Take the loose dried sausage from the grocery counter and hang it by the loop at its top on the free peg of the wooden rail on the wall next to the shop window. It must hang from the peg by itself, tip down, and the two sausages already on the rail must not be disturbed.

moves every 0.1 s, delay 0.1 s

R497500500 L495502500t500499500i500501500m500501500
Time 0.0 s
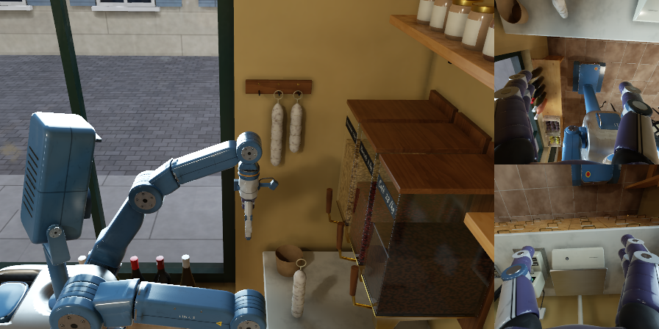C528 R500719404500600500500500600126t500425646i512574647m488574647e413655404 L500684517500600500500500400126t500575645i512426647m488426647e422659517

R498498500 L496503500501502500500
L498508500504504501500t500499500i500501500m500501500
L502515500507507502500t500497501i500502501m500502501
L506521500510511503500t500499500i500501500m500501500
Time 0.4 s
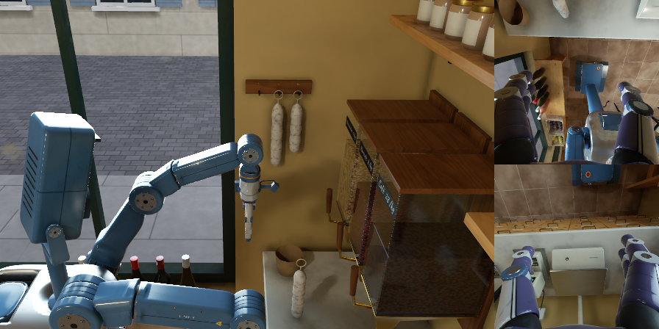C528 R500719404500600500500500600126t500425646i512574647m488574647e413655404 L502686517498600505495505400126t500574646i512427647m488427647e424660515

L508525500512513504500t500497501i500502501m500502501
R497499500 L509525500513514504500t500495502i500504501m500504501
L509524501512514504500t500498500i500501500m500501500
L509524502512514504500t500494501i500504501m500504501
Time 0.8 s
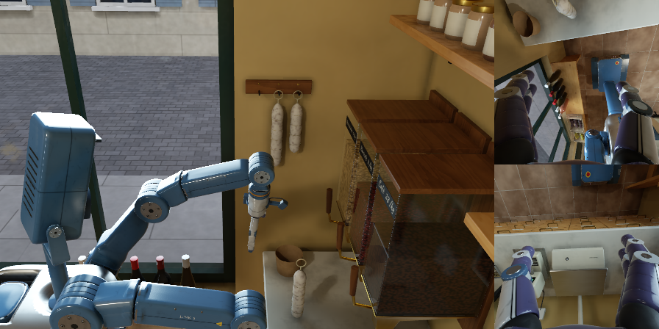C528 R500719404500600500500500600126t500425646i512574647m488574647e413655404 L507696518495597523475521405122t500569647i512430648m488430648e429664510

L509524503512514505500t500500499i500500499m500500499
L509524503512514505500t500494501i500505501m500505501
L510524503512515506500t500501500i500499500m500499500
L510523502512515506500t500495501i500504501m500504501
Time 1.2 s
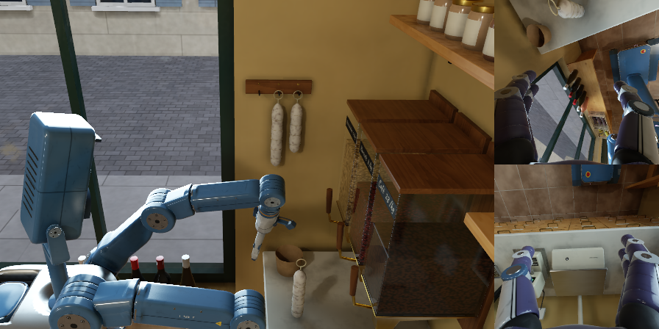C528 R500719404500600500500500600126t500425646i512574647m488574647e413655404 L514705519494591540455533417115t500566647i512433648m488433648e434669505

L510523503512514506500t500502499i500499499m500499499
L509523503512513506500t500497500i500503500m500503500
L509524503513514507500t500502499i500498499m500498499
L508524503513514508500t500494501i500503501m500503501
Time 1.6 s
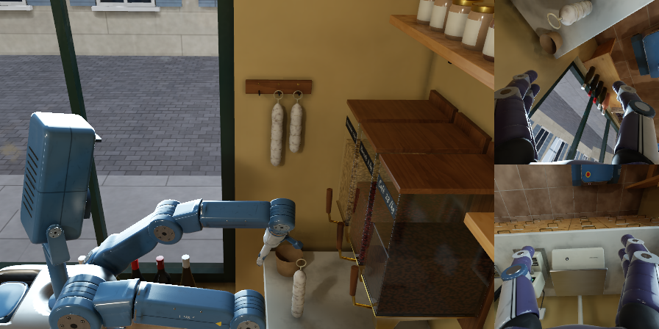C528 R500719404500600500500500600126t500425646i512574647m488574647e413655404 L521713521495583556437541434113t500565647i512434648m488434648e439676500

L508524503512514508500t500501499i500499499m500499499
L507524503512514508500t500496500i500503500m500503500
L506525503512513509500t500502499i500498499m500498499
L505525503512513509500t500495501i500503501m500503501
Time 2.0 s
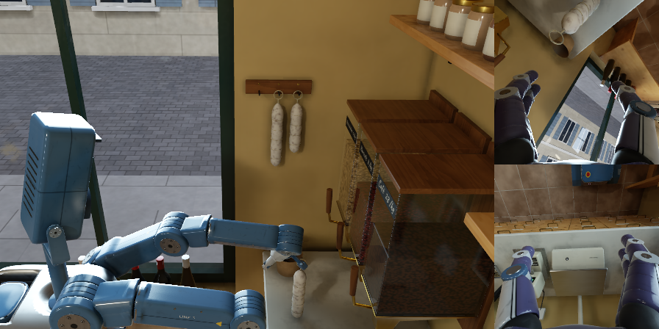C528 R500719404500600500500500600126t500425646i512574647m488574647e413655404 L528721521499571570422543455110t500562647i512435648m488435648e444683497

L505526503512513510500t500501499i500499499m500499499
L504526503513513510500t500496500i500504500m500504500
L504528503513512510500t500502499i500499499m500499499
L502527503513512510500t500494501i500504501m500504501
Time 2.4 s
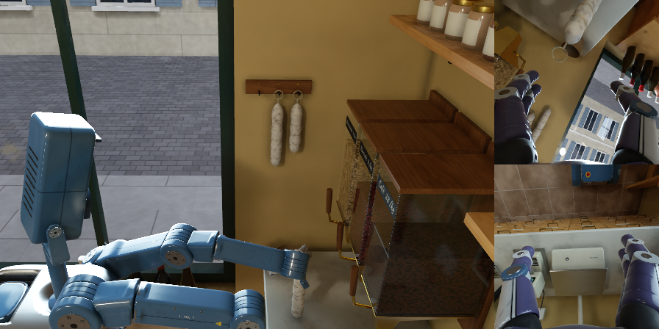C528 R500719404500600500500500600126t500425646i512574647m488574647e413655404 L533729522503560580412539474106t500561647i512437647m488437647e447689494

L501528503513512511500t500501500i500499500m500499500
L500527503513511512500t500497500i500503500m500503500
L500529503513511512500t500502499i500499499m500499499
L499529504513511512500t500496500i500504500m500504500
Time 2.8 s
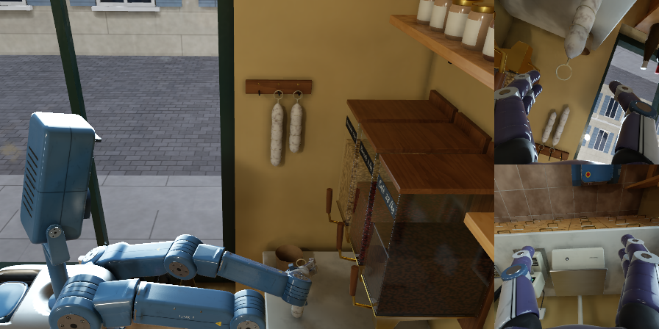C528 R499719404500600500500500600126t500425646i512574647m488574647e413655404 L539739522510544589404528497103t500559647i512439647m488439647e451699491

L497529504514511512500t500501500i500499500m500499500
L496530504514510512500t500496500i500504500m500504500
L495528504514510512500t500502500i500500499m500500499
L495529505513509512500t500497500i500503500m500503500
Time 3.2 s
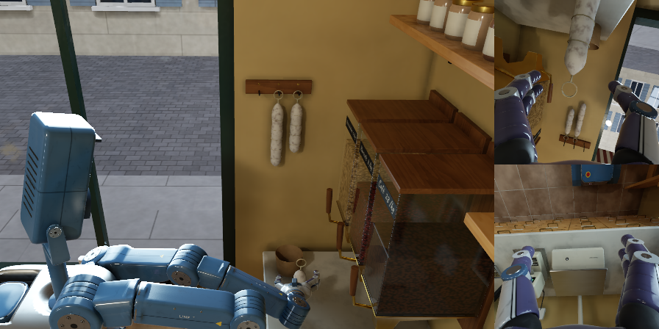C528 R500719404500600500500500600126t500425646i512574647m488574647e413655404 L541749524517529594402512514099t500557647i512441647m488441647e452705489

L494524505512508510500t500501499i500500499m500500499
L493519504509506508500t500502499
L492512502505504506500
L492507502
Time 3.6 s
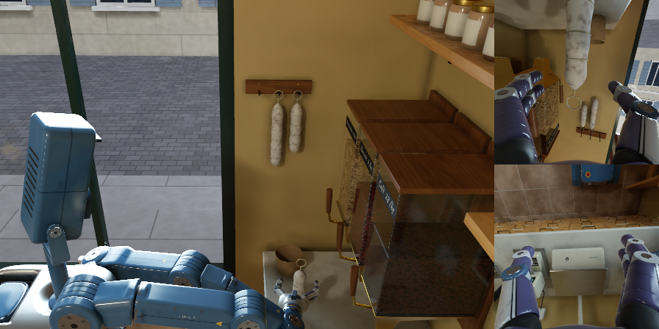C528 R500719404500600500500500600126t500425646i512574647m488574647e413655404 L542756525523519596403500523100t500559646i512441646m488441646e453709488

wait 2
L493502501
hold
L493503502501500501500t500493500i500508501m500508501
L493508505502501501500t500488500i500513501m500513501
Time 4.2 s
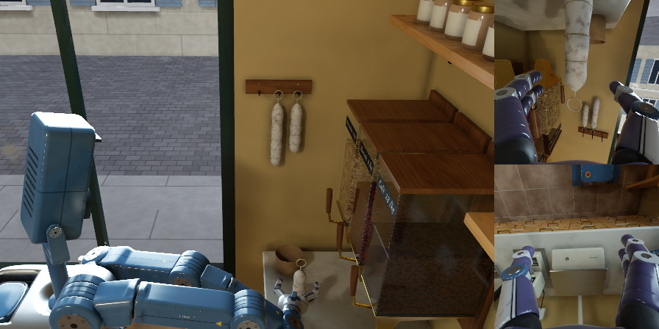C528 R500719404500600500500500600126t500425646i512574647m488574647e413655404 L542756525523519596403500523101t500559646i512441646m488441646e453709488

L494514508503502501500i500513500m500513500
L496521513505502500500t500493500i500511500m500511500
L497527517507502499500t500496500i500504500m500504500
L497528519509503499500t500496500i500505500m500505500
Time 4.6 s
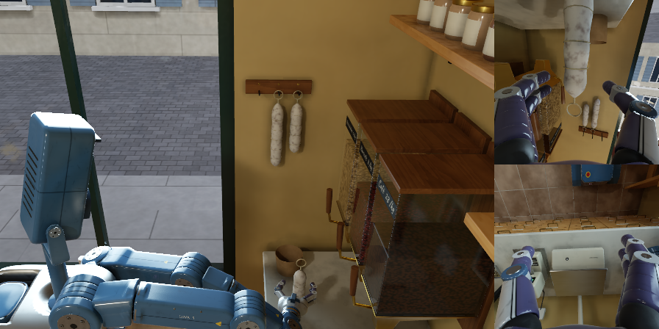C528 R499719404500600500500500600126t500425646i512574647m488574647e413655404 L543761528524513596403500525075t500548646i512455647m488455647e456715491

L497525518510504499500t500494500i500504500m500504500
L495517513508504500500t500501500
L493510509505502500500t500491499i500511499m500511499
L493505504503501501500t500497500i500503500m500503500
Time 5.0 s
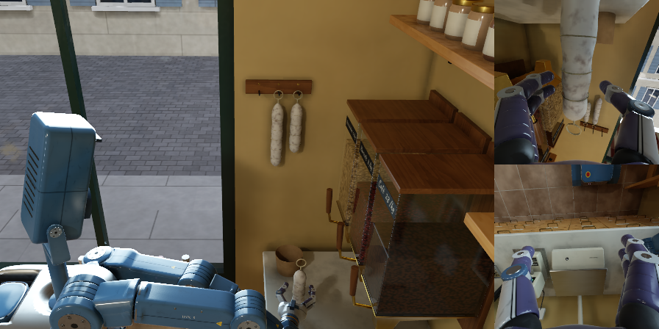C528 R500719404500600500500500600126t500425646i512574647m488574647e413655404 L544769534528502596404500528068t500544646i512459647m488459647e458721494

Lt500486498i500509499m500509499
Lt500501500i500496500m500496500
L492504501500501502500t500495500i500505500m500505500
L491504501t500496501i500504501m500504501
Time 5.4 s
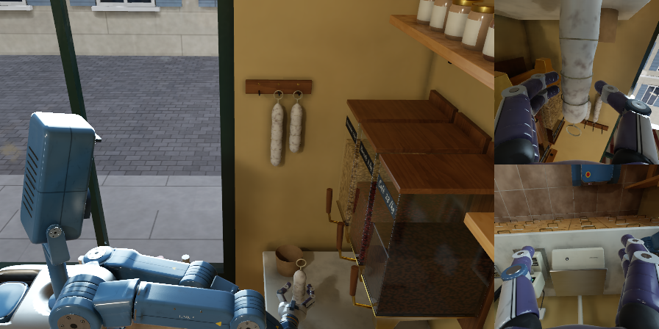C528 R500719404500600500500500600126t500425646i512574647m488574647e413655404 L545769535529499596404500529054t500536645i512465646m488465646e458723495

Lt500495500i500505500m500505500
Lt500495500i500505500m500505500
Lt500495500i500505500m500505500
Lt500495500i500505500m500505500
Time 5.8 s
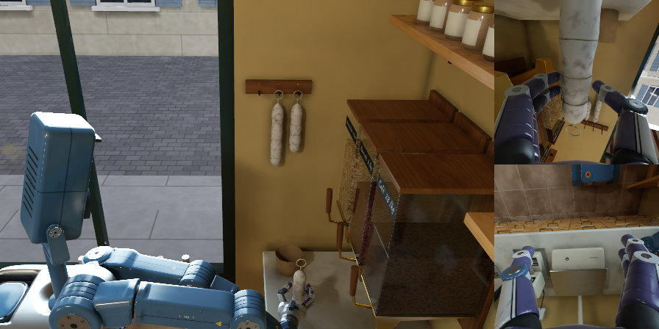C528 R499719404500600500500500600126t500425646i512574647m488574647e413655404 L545769535529500596404500529045t500532645i512469647m488469647e458723495

Lt500495500i500505500m500505500
Lt500495500i500505500m500505500
Lt500494499i500504499m500504499
Lt500484495i500512497m500511497
Lt500475490i500519494m500519494
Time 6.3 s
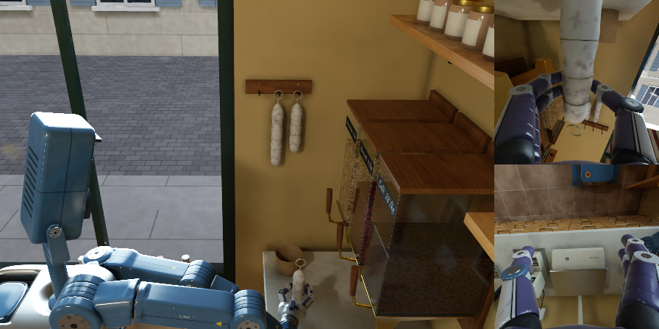C528 R500719404500600500500500600126t500425646i512574647m488574647e413655404 L545769535529500596404500529036t500527646i512474647m488474647e458723495

Lt500474489i500521493m500520493
Lt500473489i500522492m500522492
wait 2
Lm500522493
hold
L491503501
L491502501
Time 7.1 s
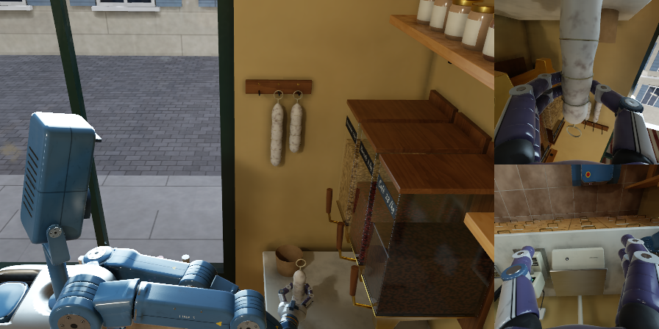C528 R500719404500600500500500600126t500425646i512574647m488574647e413655404 L545769535529500596404500529034t500525645i512474646m488475646e458723495

L491502501
hold
hold
L491496501
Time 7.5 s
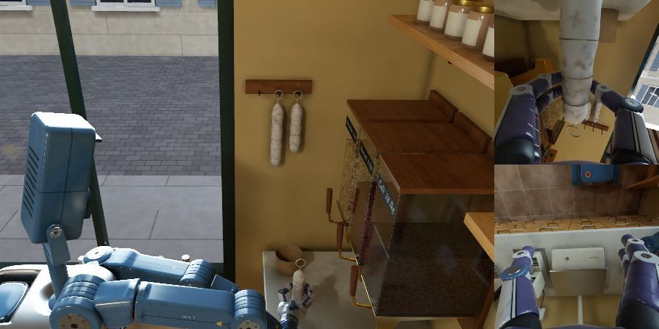C528 R500719404500600500500500600126t500425646i512574647m488574647e413655404 L545769535529500596404500529034t500525645i512474646m488475646e458722495

L492488501
L493476501500499501500
L493467503500498501500
L493457505500498501500
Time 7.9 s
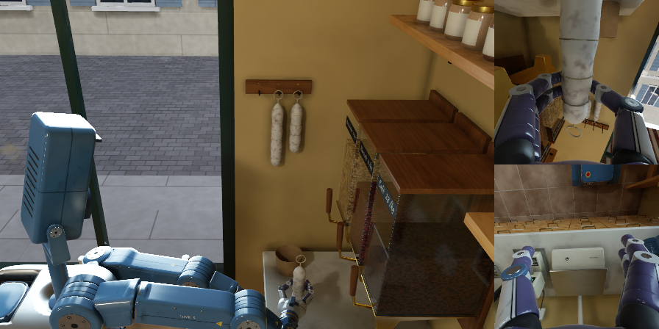C528 R500719404500600500500500600126t500425646i512574647m488574647e413655404 L545761535528500596404501528034t500525645i512474646m488475646e457715494

L493450508500498502500
L492447511500497502500
L492445514500497501500
L491446517500497501500
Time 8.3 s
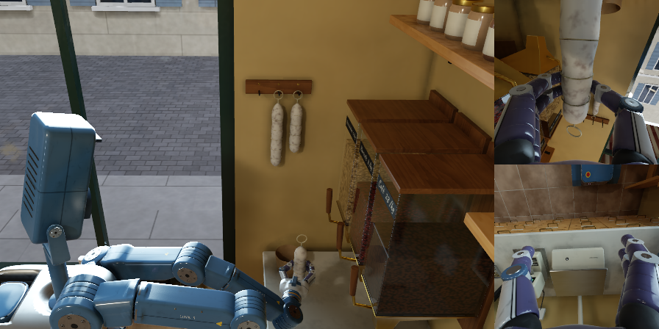C528 R500719404500600500500500600126t500425646i512574647m488574647e413655404 L544740539524500597403501524034t500525645i512474646m488475646e453700496

L490446520500497501500
L489447522
L488448524501498501500
L487449525501497500500
